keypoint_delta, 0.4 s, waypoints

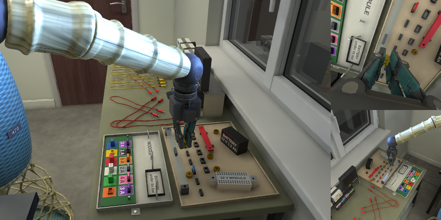R 57 500 657, 0 100 0, 97 -1 24, 12. Base. Camera 620, 0 51 86, 100 0 0

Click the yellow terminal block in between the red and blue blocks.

R356501537510500505487501497 B500500500
